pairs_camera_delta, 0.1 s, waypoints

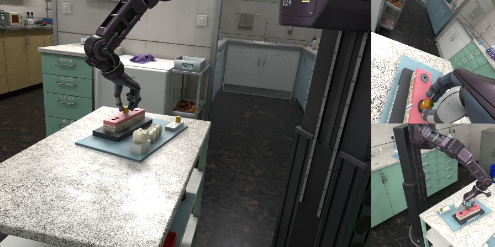R -184 -51 957, -10 95 31, 76 -13 64, 20, tips 12 23 105, 20 56 106, 5 56 105, -8 34 56, -18 33 50. Base. Camera 360, 8 -94 -32

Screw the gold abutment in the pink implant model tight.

position x=+1 y=+0 z=-1 rotation rx=+0.3 ry=-4.2 rz=-1.5 grip=-7 thumb thumb_x=+0 thumb_y=+6 thumb_z=+0 index index_x=+0 index_y=-6 index_z=+0 middle middle_x=+0 middle_y=-4 middle_z=+1 ring ring_x=+0 ring_y=+0 ring_z=-2 little little_x=+1 little_y=-1 little_z=-1 | base forward=+1 left=+0 turn_left=+0.0
